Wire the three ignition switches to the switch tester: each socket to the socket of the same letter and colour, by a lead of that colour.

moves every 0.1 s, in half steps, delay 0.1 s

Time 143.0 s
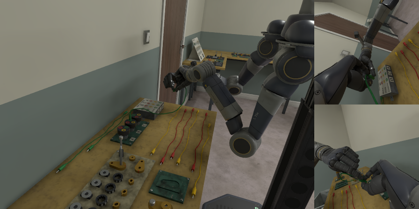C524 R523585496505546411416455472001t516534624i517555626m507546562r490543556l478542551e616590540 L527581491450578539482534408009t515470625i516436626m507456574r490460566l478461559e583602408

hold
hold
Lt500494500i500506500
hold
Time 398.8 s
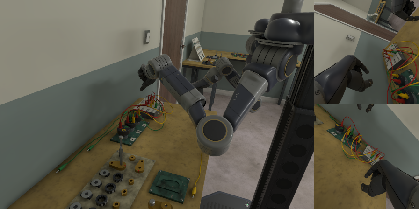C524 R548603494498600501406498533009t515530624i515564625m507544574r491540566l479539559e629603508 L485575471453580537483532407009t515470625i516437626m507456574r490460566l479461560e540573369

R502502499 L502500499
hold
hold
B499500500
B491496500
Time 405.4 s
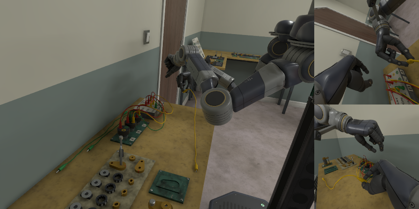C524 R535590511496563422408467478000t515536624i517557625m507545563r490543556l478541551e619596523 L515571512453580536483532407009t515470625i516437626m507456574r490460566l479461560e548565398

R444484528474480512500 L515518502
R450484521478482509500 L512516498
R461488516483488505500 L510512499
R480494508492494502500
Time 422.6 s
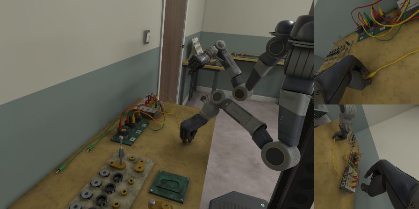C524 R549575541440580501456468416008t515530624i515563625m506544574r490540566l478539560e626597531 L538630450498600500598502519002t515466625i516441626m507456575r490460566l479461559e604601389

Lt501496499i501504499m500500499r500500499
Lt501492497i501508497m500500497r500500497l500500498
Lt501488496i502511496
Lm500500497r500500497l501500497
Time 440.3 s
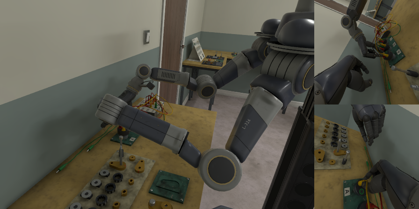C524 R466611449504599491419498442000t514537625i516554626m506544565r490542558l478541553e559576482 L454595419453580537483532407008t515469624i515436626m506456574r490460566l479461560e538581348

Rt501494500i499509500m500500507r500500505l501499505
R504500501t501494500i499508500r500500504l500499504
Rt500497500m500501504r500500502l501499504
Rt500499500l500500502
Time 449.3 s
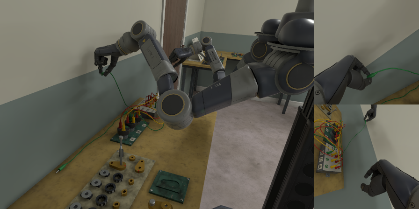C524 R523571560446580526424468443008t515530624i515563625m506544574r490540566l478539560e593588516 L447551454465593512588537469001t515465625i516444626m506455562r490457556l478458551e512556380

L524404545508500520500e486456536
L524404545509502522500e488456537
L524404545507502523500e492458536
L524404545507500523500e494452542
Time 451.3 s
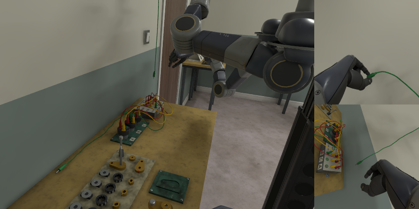C524 R523571560446580526424468443008t515530624i515563625m506544574r490540566l478539560e593588516 L494468505429556543548583472001t516465624i516444626m506455562r490457556l478458551e521514420

L605498529500526500500e518502524
L603500529500526500500
L602504527500524500500
L600520526499522498500
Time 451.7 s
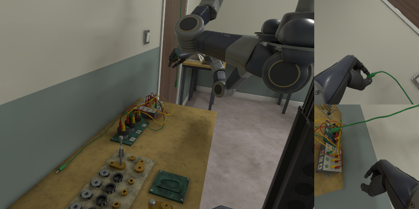C524 R523571560446580526424468443008t515530624i515563625m506544574r490540566l478539560e593588516 L517468513439556556541583463001t516465624i516444626m506455562r490457556l478458551e525514426

L593538524501520498500
L576562517501520489500e507540515
L559582507502520480500e495558504
L535594498503522474500e485576492
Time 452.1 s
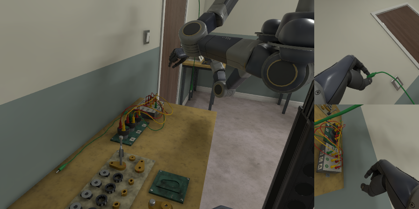C524 R523571560446580526424468443008t515530624i515563625m506544574r490540566l478539560e593589516 L538477519450558565538582456001t516465624i516444626m506455562r490457556l478458551e529519431

L517598493504524472500e478592477
L506602486504526472500e479602465
L502602479503526474500e481604451
L493600464501522477500e483604436
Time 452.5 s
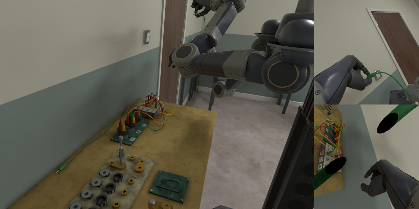C524 R523571560446580526424468443008t515530624i515563625m506544574r490540566l478539560e593589516 L544499519475563573545574451001t516465624i516444626m506455562r490457556l478458551e525539427

R502498493 L482592449502518479500e484602421
R491496471500498500500 L471580432502518480500e488594405
R479494446500496500500 L463566419500518481500
R471494425500492500500 L454552412502518479500
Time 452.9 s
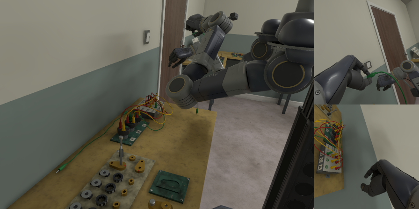C524 R522571556446580525425468442008t515530624i515563625m506544574r490540566l478539560e593590513 L540522506500564577550567444001t516465624i516444626m506455562r490457556l478458551e522566403

R469494411500490500500 L451544408502520479500
R468492407500488500500 L449542409502520479500
R466492408500486500500 L448546413500518479500e531548396
R464492409500486500500 L446554420500518481500e542544410
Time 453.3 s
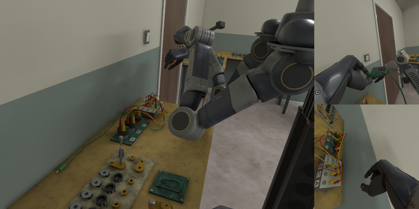C524 R515570540445580522429468437008t515530624i515563625m506544574r490540566l478539560e592592509 L531531489519561577551560439001t516465624i516444626m506455562r490457556l478458551e525577385

R463494407500486500500 L443562430501516483500
R465494406500486500500 L443572444502514485500
R466492408500486500500 L445582456502514487500
R466492408500484500500 L445590471500514487500
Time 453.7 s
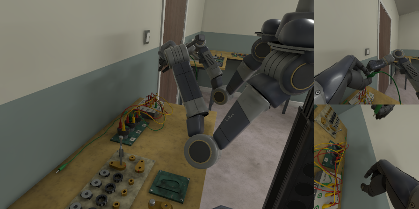C524 R507568519443580516436468430008t515530624i515563625m506544574r490540566l478539560e589593504 L518545473535557574552554434001t516465624i516444626m506455562r490457556l478458551e536587369

R464492409500484500500 L444592481500514487500
R466494408498486501500 L444594488502514485500
R468496407498486501500 L447594491502514485500
R470502409501486502500 L451586492500512487500
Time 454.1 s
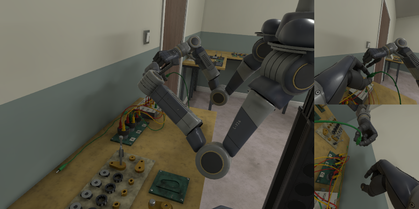C524 R497567496442581508445468423008t515530624i515563625m506544574r490540566l478539560e583592499 L504568468551550570550549429001t516465624i516444626m506455562r490457556l478458551e543592369

R476510409501488502500 L458576492500510492500
R488524420500490500500 L467560493500506494500e479486506
R499534435500490500500 L475544495501504496500
R510536457 L489524497499502498500
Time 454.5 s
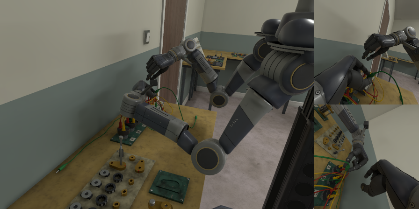C524 R492570479441581504451469418008t515530624i515563625m506544574r490540566l478539560e583593495 L496582467559545567549546426001t516465624i516444626m506455562r490457556l478458551e540590371

R516532476498496501500
R512518492
hold
hold
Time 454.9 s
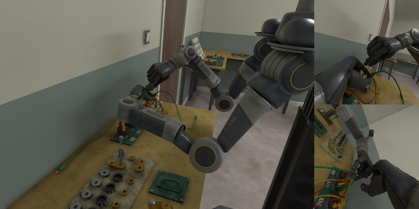C524 R494577472441581501454468417008t515530624i515563625m506544574r490540566l478539560e588596492 L495585466560545566548546425001t516465624i516444626m506455562r490457556l478458551e539589372

hold
hold
L502498499
R504498501 L502498501
hold
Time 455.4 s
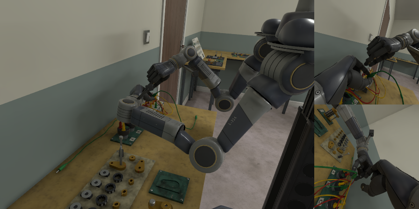C524 R494577472441581501454468417008t515530624i515563625m506544574r490540566l478539560e588596492 L495585466560545566549545425001t516465624i516444626m506455562r490457556l478458551e539589372

R502500501
hold
hold
R519508486501500504500
R534516475502500506500 L502498499
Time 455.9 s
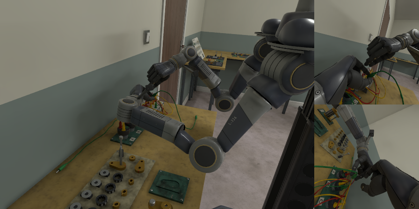C524 R494577473441581501454468417008t515530624i515563625m506544574r490540566l478539560e588596492 L495585466560545566549545425001t516465624i516444626m506455562r490457556l478458551e539589372

R536516474502500506500
R527514479
R514510490
hold
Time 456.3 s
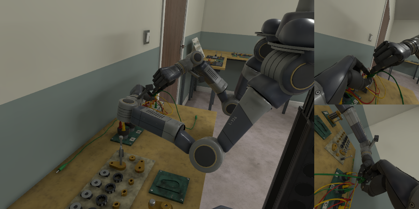C524 R501580468438579502456467417008t515530624i515563625m506544574r490540566l478539560e597600488 L495585466560545566549545425001t516465624i516444626m506455562r490457556l478458551e539589372

Lt501488496
R502498499
Rt500502500i500498500
Rt500505500i500496500
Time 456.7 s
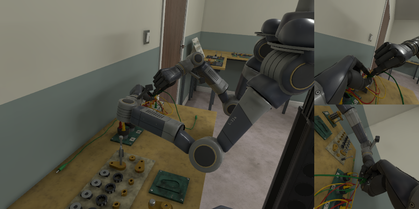C524 R501581467438579502455467417008t515530624i515563625m506544574r490540566l478539560e597600488 L495585466560545566549545425001t515465624i516444626m506455562r490457556l478458551e539589372

Ri500495500
Rt500504500i501495500
Rt500504500i501495500
Rt500504500i501495500
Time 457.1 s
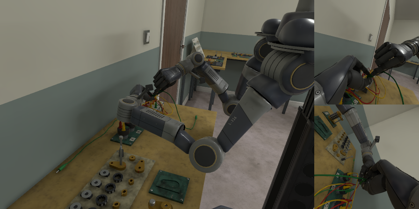C524 R501581467438579502456467417000t515535624i516558625m506544574r490540566l478539560e597600488 L495585466560545566549545425001t515465624i516444626m506455562r490457556l478458551e539589372

Rt499504500i500495500
Rt500502499i500497499
Rt501506497i501494497m500500498r500500498l501500498
Rt501507497i501493497m500500497r500500497
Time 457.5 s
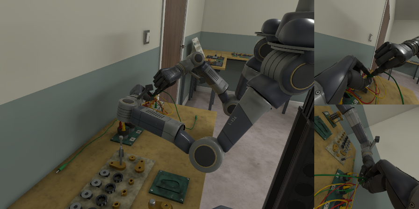C524 R501581467438579502456467417000t515537625i516555626m506544574r490540566l478539560e597600488 L495585466560545566549545425001t515465624i516444626m506455562r490457556l478458551e539589372

Rt500509498i501493498m500500497r500500497l501500497
Rt500508498m500500497r500500497
Rm500500497r500500497l500500498
Ri502492497m500500497r500500497l500500498
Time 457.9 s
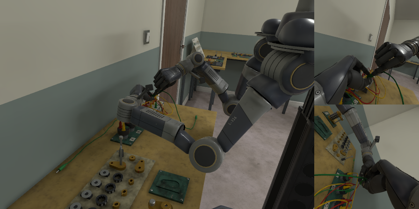C524 R501581467438579502456467417000t515538624i516555626m506544571r490540563l479539557e597600488 L495585466560545566549545425001t515465624i516444626m506455562r490457556l478458551e539589372

hold
Ri501492497m500500497r500501498l500501498 Lt502490497i501509497
Lt501496499i501504499
Lt500501500i500499500
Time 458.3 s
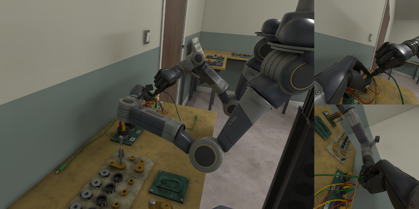C524 R501581467438579502455467417000t515538624i516555625m507544567r490541559l479540554e597600488 L495585466560545566549545425001t515465624i516444626m506455562r490457556l478458551e539589372

Rm500501498r499501498l500501498 Lt500502500i500498500
Lt500503500i499497500
Lt500504500i499496500
Li499495500m500501504r500502504l500501503
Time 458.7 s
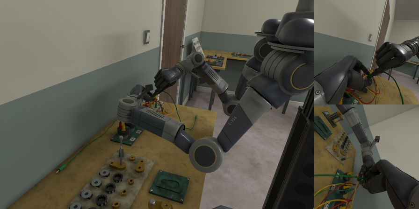C524 R501581467438579502455467417000t515538624i516555625m507545565r490542557l478541552e597600488 L495585466560545566549545425006t515469624i516441626m506455562r490457556l478458551e539589372

Lt500501500r500501503
Lm500501508r500502506l501502505
Lm500500505r500501504l501501503
L501498498i500500499m500500503r500500504l501502503
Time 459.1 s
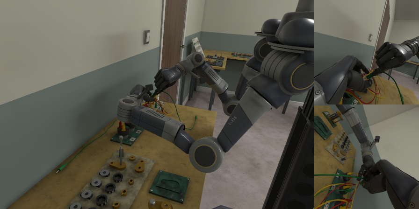C524 R501581467438579502455467417000t515538624i516555625m507545564r490542557l478541552e597600488 L495585466560545566549545425009t515470624i515437626m507456569r490459561l478460555e539589372

L487490485499500502500m500500502r500500502l501501503
L472480471497500505500m500500502r500500502
R494500506501500496500 L467480468496500516500m500500502r500500502l500500502
R481502514499500490500 L472486475492500530500m500500502r500500502
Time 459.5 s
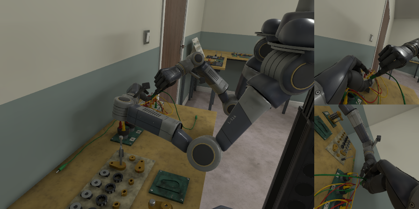C524 R500581468439580502455468417000t515538624i516555625m507545564r490542557l478541552e596599488 L489583461557550565546547425009t515470624i515437625m507456572r490459565l479461559e535587370

R471502521499500484500 L474492485490500535500r500501501
R466504525498500480500 L476496491490500536500m500500502r500501501
R464502526497500478500 L477500492490500536500
R464502526499500475500 L479504494490500536500
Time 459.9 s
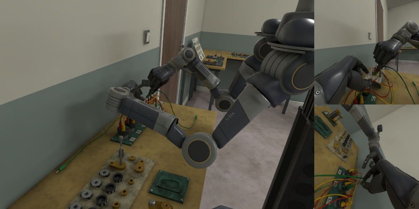C524 R493582473452588501451474417000t515538624i516555625m507545564r490542557l478541552e584594493 L483583459541568561532552421008t515470624i515437625m507456574r490460566l478461559e532583369

R465502523499500475500 L482506497490500536500
R467502523499498477500 L483508499490500535500
R467504523497498478500 L484510501490500535500e489490493
R466506525497500476500 L484510501490500536500
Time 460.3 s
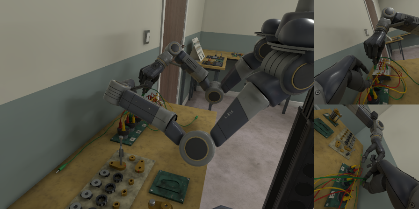C524 R487583477467594500448482417000t515538624i516555625m507545564r490542557l478541552e575587497 L478585458523580556520552417009t515470624i515437625m507456574r490460566l478461559e530582368

R467508523499500475500 L484510501490500536500
R469510522499500475500 L485510500490500536500
R469516522499500477500 L485510500490500536500
R469522522499500477500 L485510500490500536500
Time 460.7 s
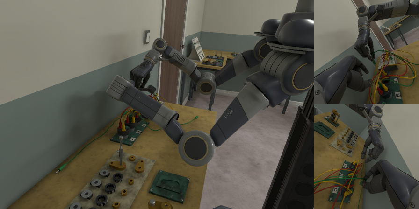C524 R479586483486599498445491417000t515538624i516555625m507545564r490542557l478541552e565577500 L473588458500587549505549413009t515470624i515437625m507456574r490460566l478461559e530581367

R472532519499500475500 L484512501490500535500
R477540515497500478500 L482514501490500535500
R486542510500500485500 L482514501490500536500
R494542506500500494500 L482514501490500536500
